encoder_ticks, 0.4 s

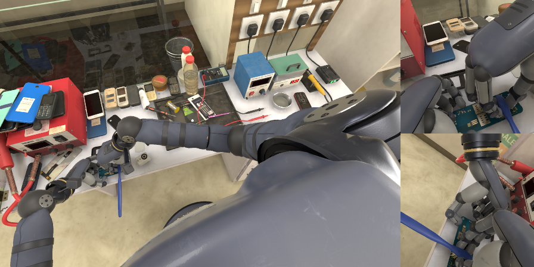R joints 25 10 -53 93 37 -63 -13, 434 80 20, -3 3 -100, 41 91 1, 8, tips 15 34 124, 24 57 125, 7 57 125, -10 43 56, -22 41 51. L joints 1 25 -18 100 50 -54 3, 453 128 -2, -14 -45 -88, -95 31 0, 22, tips 17 -21 107, 17 -71 108, 6 -46 62, -10 -43 56, -22 -42 51. Torso joints 730. Base. Head -35 62. Camera 101 -37 661, 38 -27 -89, -58 -82 0
2334,2165,1449,3101,2467,1326,1896,8,15,34,124,24,57,125,7,57,125,-10,43,56,-22,41,51,2055,2333,1847,3185,2616,1434,2086,22,17,-21,107,17,-71,108,6,-46,62,-10,-43,56,-22,-42,51,730,0,0,2048,1646,2758

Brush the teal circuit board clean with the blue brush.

2338,2169,1452,3093,2475,1328,1888,0,18,53,118,22,48,122,6,49,121,-10,42,56,-21,41,51,2055,2332,1847,3182,2617,1434,2085,7,18,-31,104,19,-61,105,6,-45,63,-10,-43,57,-22,-42,51,729,0,0,2048,1647,2758
